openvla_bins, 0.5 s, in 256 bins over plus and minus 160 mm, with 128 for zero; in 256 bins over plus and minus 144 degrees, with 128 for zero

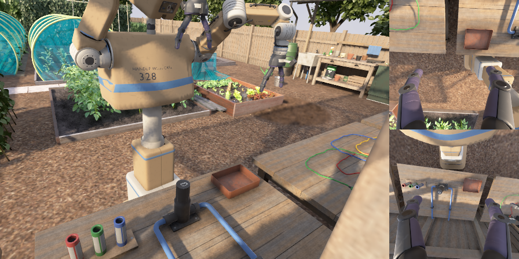R -1 -310 813, -7 89 45, 80 -22 56, 126, tips 0 -74 146, 0 73 147. L 356 -197 1030, -6 88 47, -80 24 -55, 126, tips 0 74 146, 0 -73 147. Base. Camera 730, 6 -90 -44

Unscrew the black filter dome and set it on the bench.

127 173 122 142 134 140 184 128 137 128 128 114 128 211 144 165 162 134 116 185 128 119 128 128 142 128 128 128 128
